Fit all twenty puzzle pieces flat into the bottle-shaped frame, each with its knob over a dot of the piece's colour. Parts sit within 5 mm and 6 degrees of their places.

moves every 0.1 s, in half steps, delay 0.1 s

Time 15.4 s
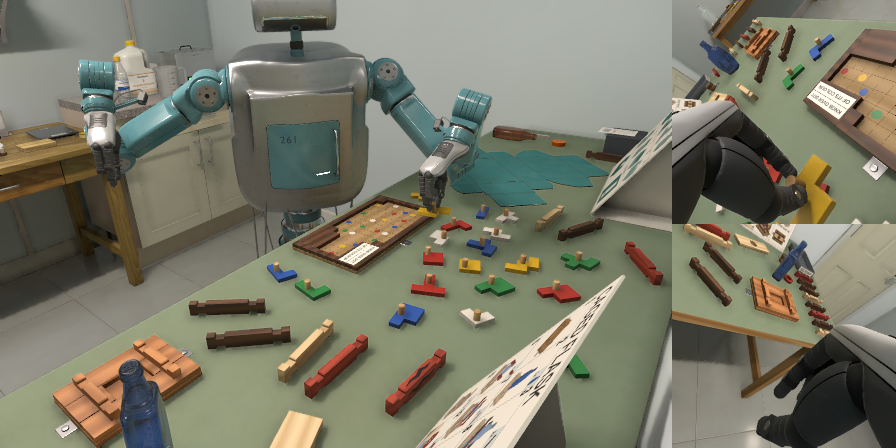C525 R382581492500600500522500402012t515528625i515565626m507543574e351586556 L552600496502600499577500564002t515466624i516443625m506456568e578600561

L452500583502588501500e561448527
L464502585502586501500t501496499e554444523
L477502588504586502500e543450517
L491508586504586502500e538450514
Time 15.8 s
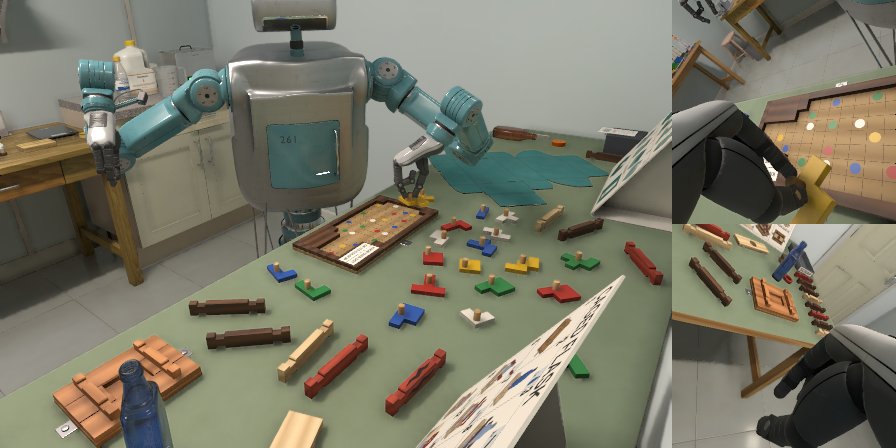C525 R382580492500600500521500402012t515528625i515565626m507543574e351586556 L542600513501600499600499506002t515466624i516443625m506456568e591589566

L501516581504586502500e533452514
L514528574502584501500e527456513
L521538566502580501500e523460513
L526542553502570501500e518466510
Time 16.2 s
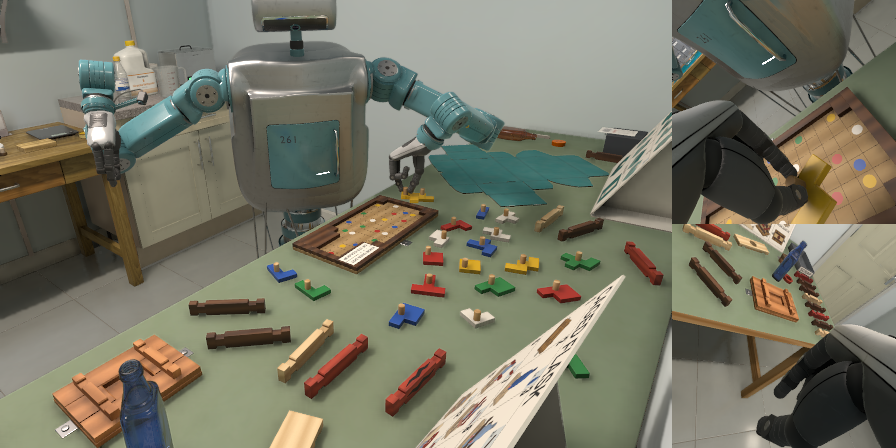C525 R382580492500600500522500402012t515528625i515565626m507543574e351586556 L543605530500600499584499446002t515466624i516443625m506456568e598579569

L526542540502558501500e513474505
L519536527502542501500e508484502
L512526516500526500500e502494501
L505520507500514500500
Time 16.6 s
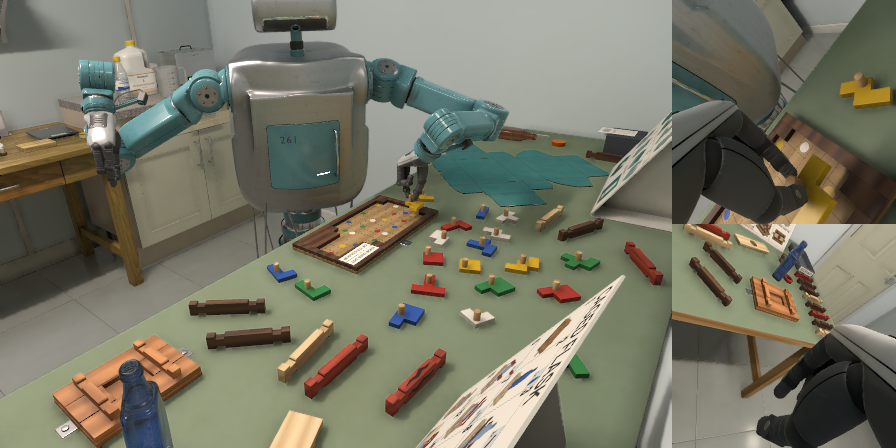C525 R382580492500600500521500402012t515528625i515565626m507543574e351586556 L548613538499600500558500419002t515466624i516443625m506456568e601573571

L504518502
L501516498
L500514500
hold
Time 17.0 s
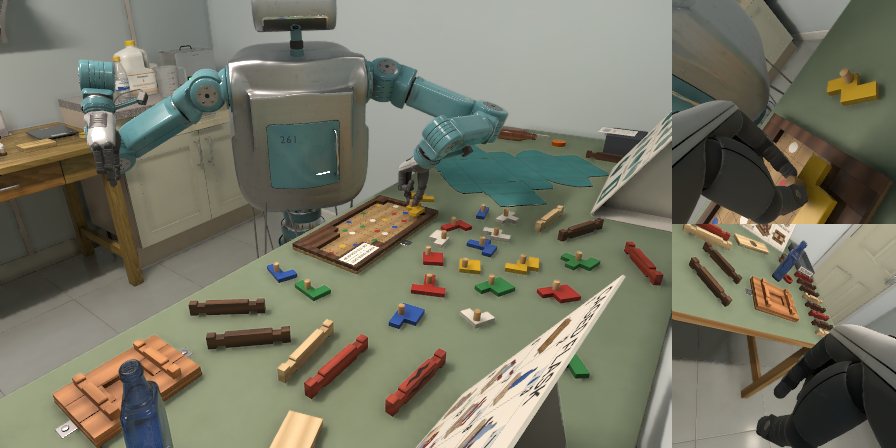C525 R382580492500600500522500402012t515528625i515565626m507543574e351586556 L548617538499600500555501416002t515466624i516443625m506456568e600574571

L500504500
hold
hold
hold
L501504498
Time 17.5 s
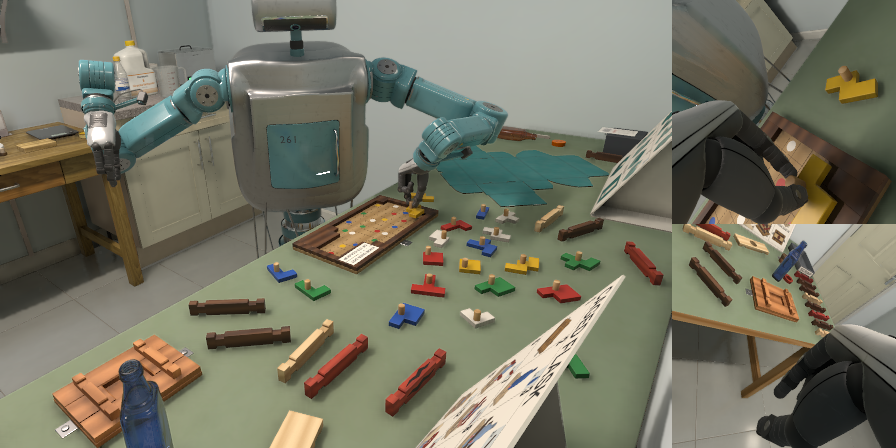C525 R382580492500600500521500402012t515528625i515565626m507543574e351586556 L548618538499600500555500416002t515466624i516443625m506456568e600575571

L501508498498500499500
L503510499
L506510501
L506508501
